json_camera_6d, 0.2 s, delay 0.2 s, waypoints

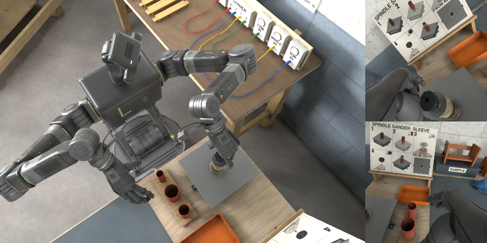R -122 182 860, 51 21 84, 35 84 -42, 96, tips 15 -12 123, 21 106 124, 4 106 125, -13 107 122, -28 104 102. L 130 119 931, 5 43 90, -65 -67 36, 53, tips 15 0 124, 15 -94 125, 6 -43 74, -9 -40 66, -21 -39 60. Base. Camera 1099, -5 -43 -90
{"right": {"position": [-0.122, 0.182, 0.860], "rotation": [0.787, -0.508, -0.350, 0.353, 0.836, -0.419], "gripper": 0.096, "thumb": [0.015, -0.012, 0.123], "index": [0.021, 0.106, 0.124], "middle": [0.004, 0.106, 0.125], "ring": [-0.013, 0.107, 0.122], "little": [-0.028, 0.104, 0.102]}, "left": {"position": [0.130, 0.119, 0.931], "rotation": [-0.761, 0.601, -0.244, -0.647, -0.674, 0.357], "gripper": 0.053, "thumb": [0.015, 0.000, 0.124], "index": [0.015, -0.094, 0.125], "middle": [0.006, -0.043, 0.074], "ring": [-0.009, -0.040, 0.066], "little": [-0.021, -0.039, 0.060]}, "base": [0.000, 0.000, 0.000]}

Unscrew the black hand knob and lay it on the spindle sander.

{"right": {"position": [-0.122, 0.182, 0.860], "rotation": [0.787, -0.508, -0.350, 0.353, 0.836, -0.421], "gripper": 0.096, "thumb": [0.015, -0.012, 0.123], "index": [0.021, 0.106, 0.124], "middle": [0.004, 0.106, 0.125], "ring": [-0.013, 0.107, 0.122], "little": [-0.028, 0.104, 0.102]}, "left": {"position": [0.130, 0.119, 0.931], "rotation": [-0.928, 0.353, -0.115, -0.368, -0.832, 0.415], "gripper": 0.033, "thumb": [0.015, -0.015, 0.124], "index": [0.015, -0.079, 0.125], "middle": [0.006, -0.043, 0.074], "ring": [-0.010, -0.040, 0.065], "little": [-0.021, -0.039, 0.059]}, "base": [0.000, 0.000, -0.001]}
